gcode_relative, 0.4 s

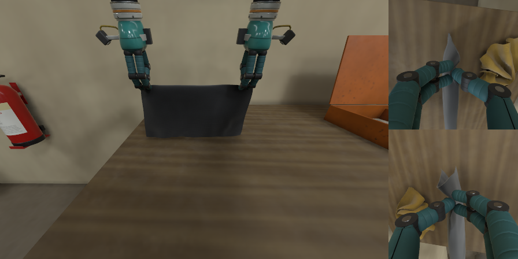R 608 -149 204, 21 1 -98, -98 1 -21, 0, tips 0 -7 142, 12 6 144, -12 8 145. L 607 145 204, 20 -1 -98, 98 1 20, 0, tips 0 7 142, 12 -7 144, -12 -8 144. Base. Head 0 28. Camera 199 0 270, 88 0 -47, 0 -100 0

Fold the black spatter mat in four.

G4 P0
